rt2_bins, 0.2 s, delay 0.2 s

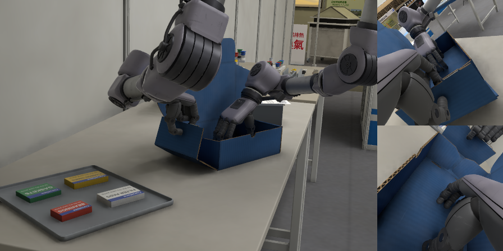R 328 -18 836, 0 1 -100, -13 99 1, 70, tips 15 2 124, 24 87 125, 5 88 124, -15 89 122, -37 89 109. L 273 188 913, 6 -19 -98, -25 95 -20, 1, tips 16 -29 110, 21 -46 108, 5 -44 66, -12 -42 58, -27 -39 53. Base. Camera -808 824 1242, 83 -50 -24, -51 -86 3

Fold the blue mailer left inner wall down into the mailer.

0 128 128 128 128 128 128 74 128 128 128 128 128 128 128 128 128 128 128 128 128 128 128 133 105 134 121 126 129 255 128 128 129 128 128 128 128 128 128 128 128 128 128 128 128 128 128 128
